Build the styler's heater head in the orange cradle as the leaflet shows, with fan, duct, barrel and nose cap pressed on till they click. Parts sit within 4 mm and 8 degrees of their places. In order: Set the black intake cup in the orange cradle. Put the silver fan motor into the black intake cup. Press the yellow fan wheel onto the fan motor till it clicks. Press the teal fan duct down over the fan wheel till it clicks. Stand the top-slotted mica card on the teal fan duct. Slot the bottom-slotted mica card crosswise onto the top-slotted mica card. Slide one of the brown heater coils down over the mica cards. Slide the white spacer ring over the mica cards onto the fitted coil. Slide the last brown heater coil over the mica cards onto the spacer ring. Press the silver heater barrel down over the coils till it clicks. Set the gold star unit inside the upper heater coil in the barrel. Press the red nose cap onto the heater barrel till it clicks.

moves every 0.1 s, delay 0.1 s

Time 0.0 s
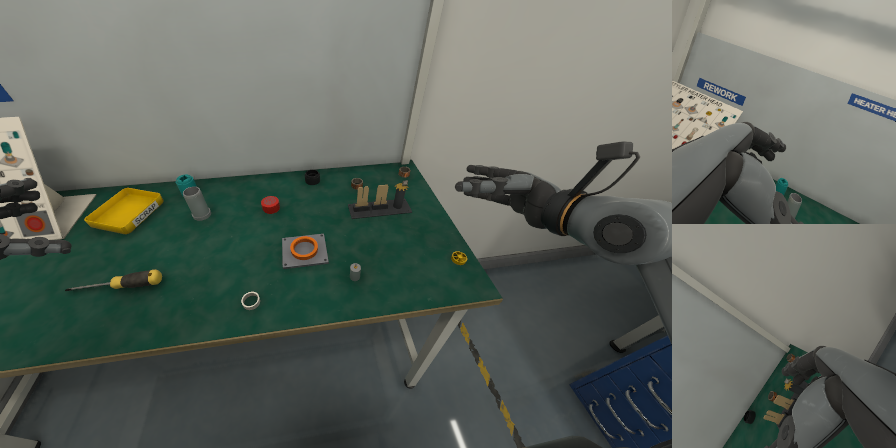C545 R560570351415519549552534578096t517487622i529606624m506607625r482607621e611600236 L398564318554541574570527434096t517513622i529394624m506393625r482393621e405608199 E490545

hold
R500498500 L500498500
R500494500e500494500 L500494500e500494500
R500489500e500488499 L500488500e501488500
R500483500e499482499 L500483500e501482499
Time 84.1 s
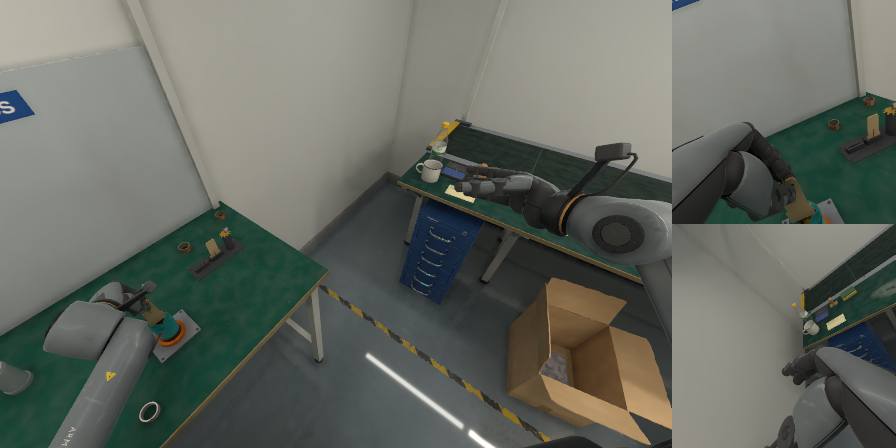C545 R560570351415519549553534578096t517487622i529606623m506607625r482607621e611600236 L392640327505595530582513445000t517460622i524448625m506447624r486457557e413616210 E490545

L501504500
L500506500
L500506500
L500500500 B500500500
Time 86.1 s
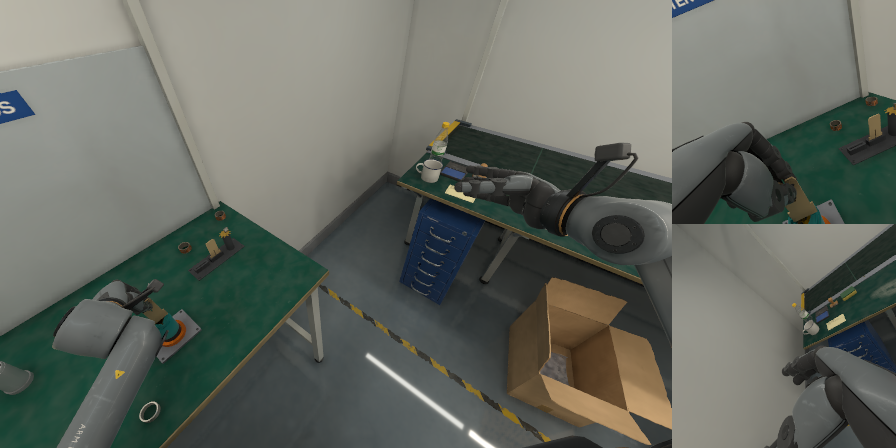C545 R560570351415519549553534578096t517487622i529606623m506607625r482607621e611600235 L392641327503595531582515445000t517460623i524448625m506446624r486457557e414617210 E490545

hold
L500500500
L500499500498500500500
L500497500496500500500
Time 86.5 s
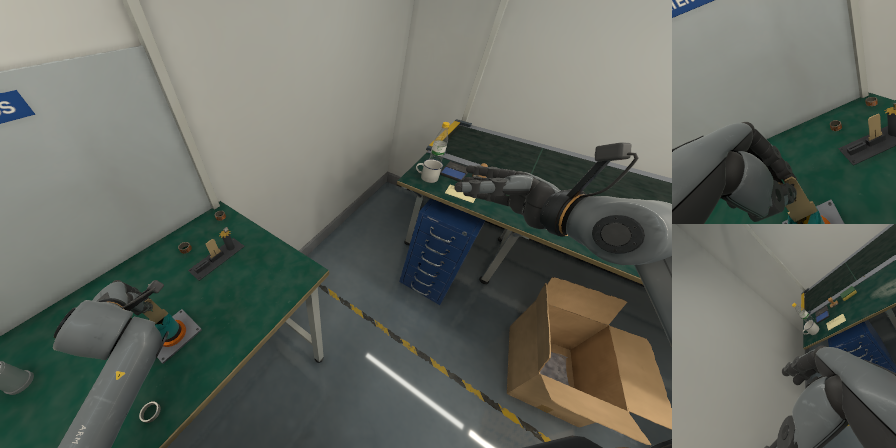C545 R560570351415519549552534578096t517487622i529606623m506607625r482607621e611600236 L392641327503595530582515445000t517460623i524448625m506446624r486457557e413617211 E490545

L500497501496500501500
L499500501
L499504500
L500506499
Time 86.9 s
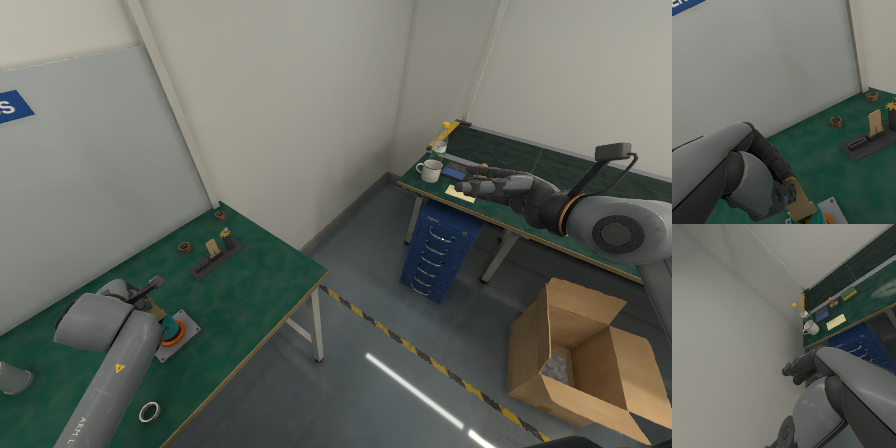C545 R560570351415519549552534578096t517487622i529606623m506607625r482607621e611600236 L392640327502597526582513445000t517460623i524448625m506446624r486457557e413616212 E490545

L500500500
hold
hold
hold
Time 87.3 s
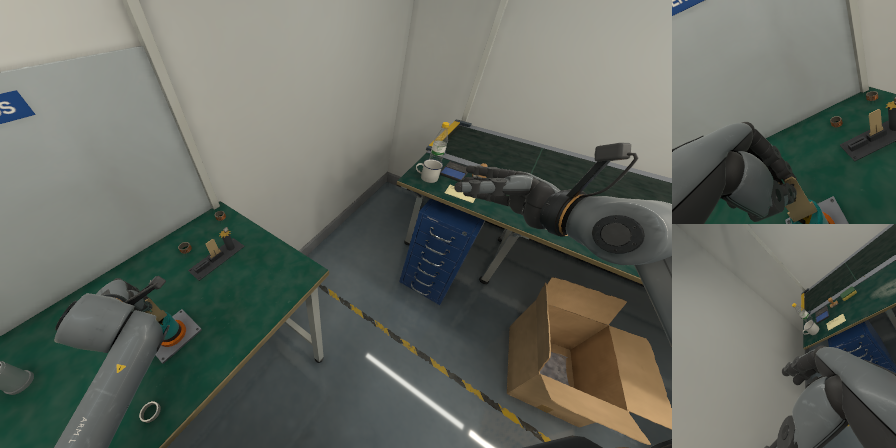C545 R560570351415519549552534578096t517487622i529606623m506607625r482607621e611600236 L392640327502596526582513445000t517460623i524448625m506447624r486457557e413617212 E490545

hold
hold
hold
L499500499
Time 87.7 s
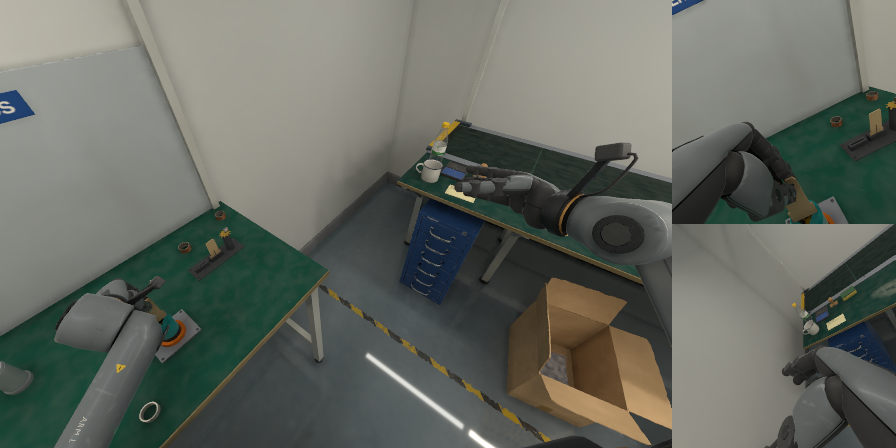C545 R560570351415519549552534578096t517487622i529606623m506607625r482607621e611600236 L392640328502596526582513445000t517460623i524448625m506447624r486457557e413617212 E490545

L498499498501501499500
L498500498
L499503499
L500505500
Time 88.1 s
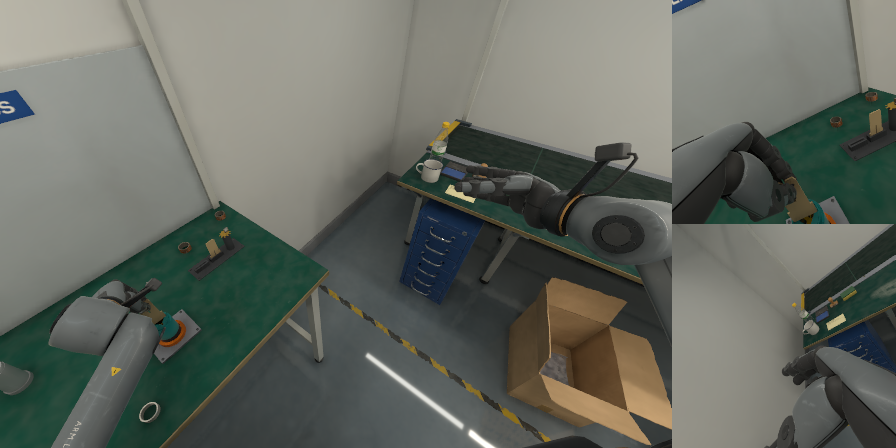C545 R560570351415519549552534578096t517487622i529606623m506607625r482607621e611600236 L391641327503596527582513444000t517460623i524448625m506446624r486457557e413616211 E490545

L501507500
L500506501
L500505500
L500503500
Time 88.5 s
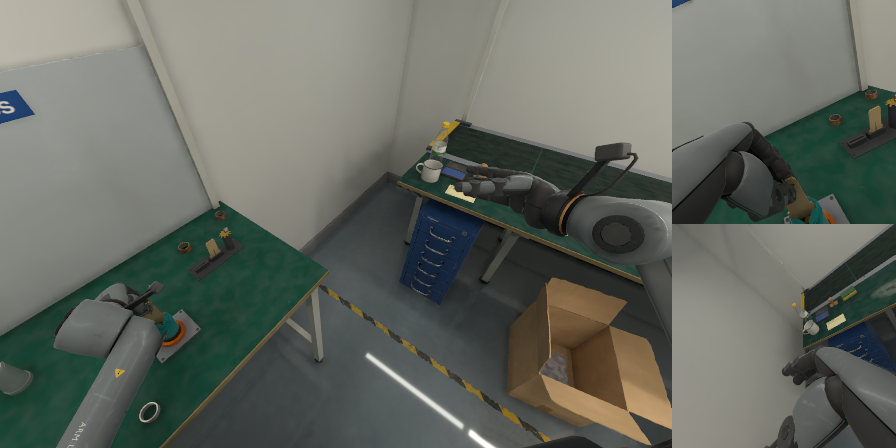C545 R560570351415519549552534578096t517487622i529606623m506607625r482607621e611600235 L391643327503596527582513444000t517460623i524448625m506447624r486457557e413616211 E490545

hold
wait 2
Lt502489496i499509496m500505497
Lt500497499i500502499m500501499
Lt500501500i500499500m500499500
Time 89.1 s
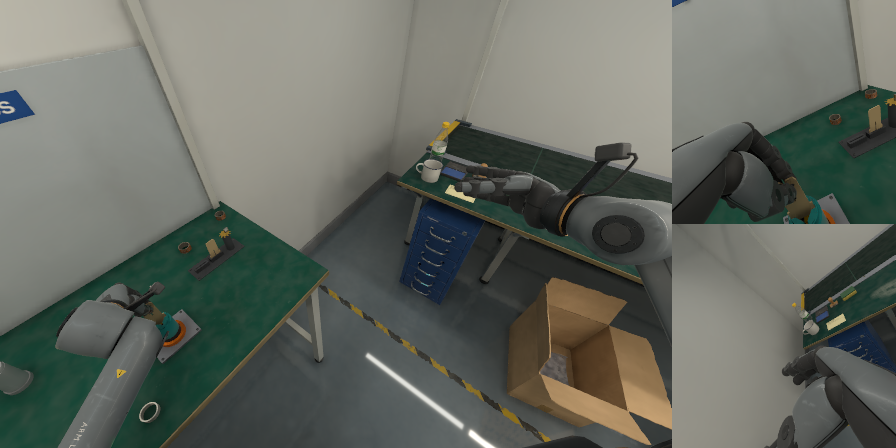C545 R560570351415519549552534578096t517487622i529606623m506607625r482607621e611600236 L391643327503596527582513444000t517461623i524447625m506446624r486457557e413617211 E490545

Lt500501500i500499500m500498500
Lt500502500i500498500m500498500
Lt500502500i500498500m500498500
Lt500506500i501492500m500494500r500501502
Lr500501505
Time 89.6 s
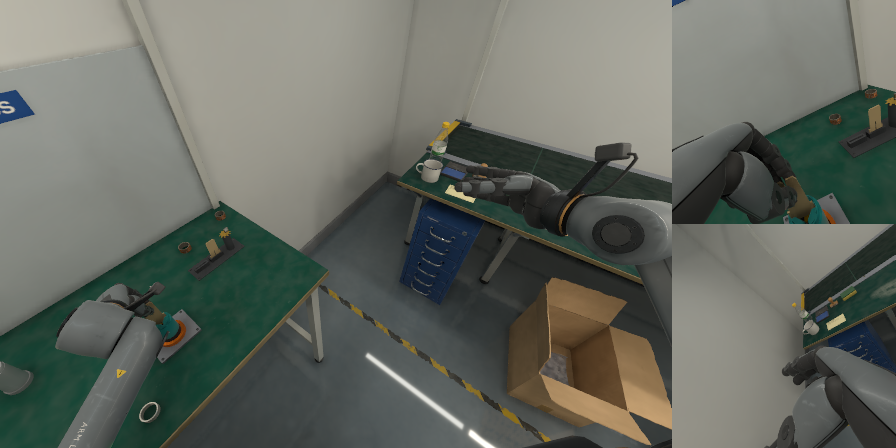C545 R560570351415519549552534578096t517487622i529606623m506607625r482607621e611600236 L391644327503596527582513444005t517464623i524443625m506442624r486458557e413617211 E490545

Lr500501505
Lt500501501r500501506
L500497500r500501505
L500492500r500501504
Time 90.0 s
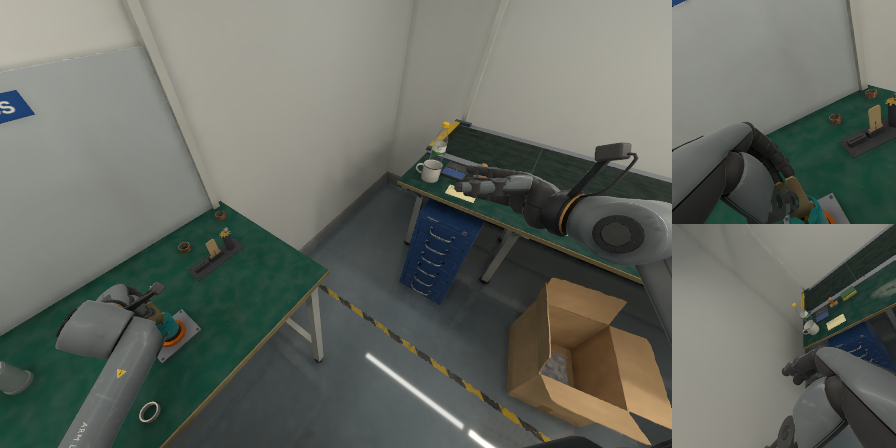C545 R560570351415519549552534578096t517487622i529606623m506607625r482607621e611600236 L391643327503596527582513444014t517468624i525438625m506438624r487459564e413617211 E490545

L500486500
L500484500
L500486500
L500492500t500501500
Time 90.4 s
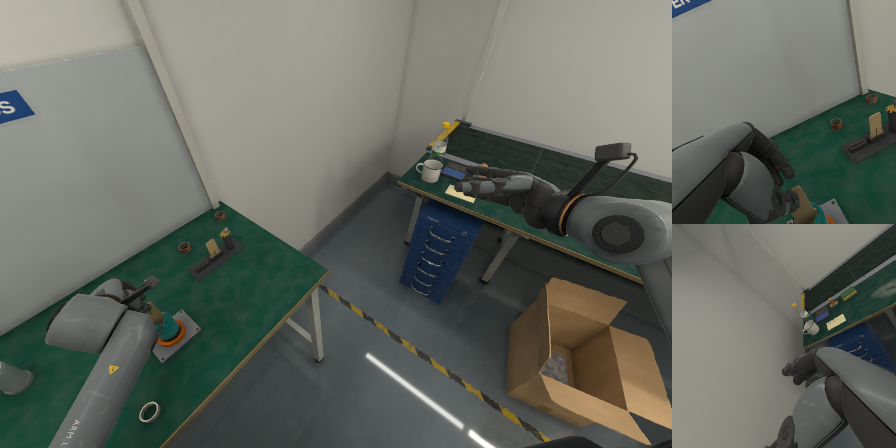C545 R560570351415519549552534578096t517487622i529606623m506607625r482607621e611600236 L391637327503596527582513444013t517468624i525438625m506438624r487460566e412616212 E490545

hold
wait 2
Lt500502500i500497501m500501499
Lt500513502i501484503m500509492
Lt500529502i503469502m500518474
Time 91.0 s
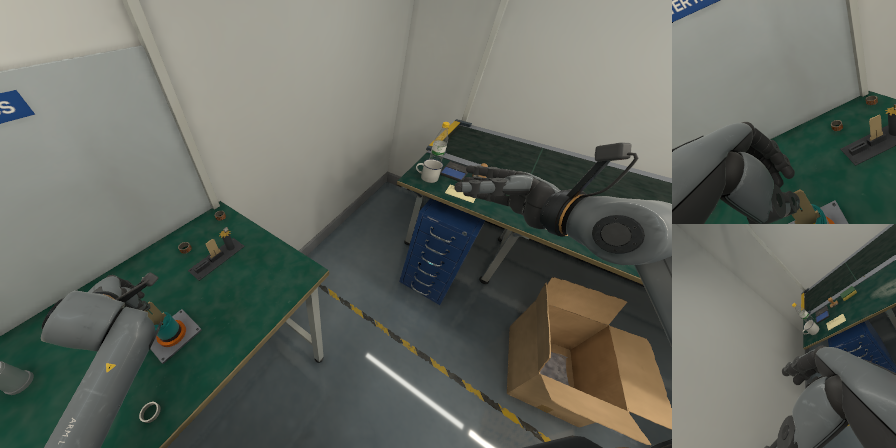C545 R560570351415519549552534578096t517487622i529606623m506607625r482607621e611600236 L391637327503596527582513444019t516472624i525433626m506441622r487460566e412616212 E490545

Lt500538499i503464498m500517463
Lt501531496i503473496m500505464
Lm500500477
hold
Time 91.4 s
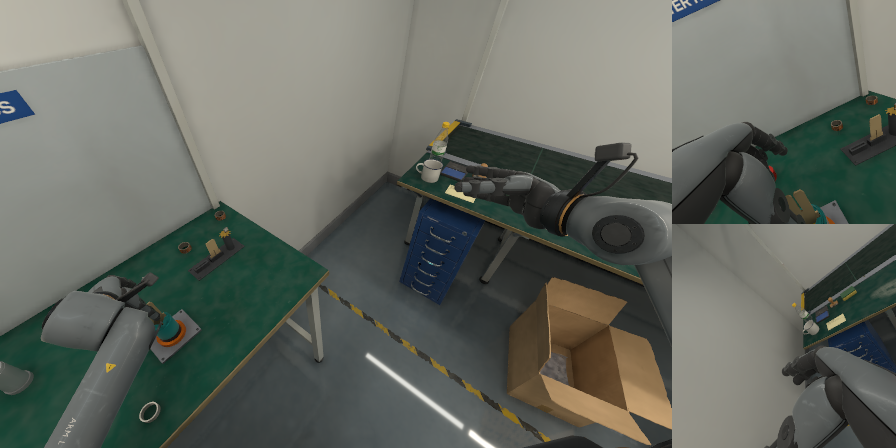C545 R560570351415519549552534578096t517487622i529606623m506607625r482607621e611600236 L391637327503596527582513444067t517510623i529397624m506455579r487460566e412616212 E490545

Lt500503499m500501496
Lt500499500i500501500
L500500508501497497500t500494502i500506501
L500500519502493493500t500489501i499511500
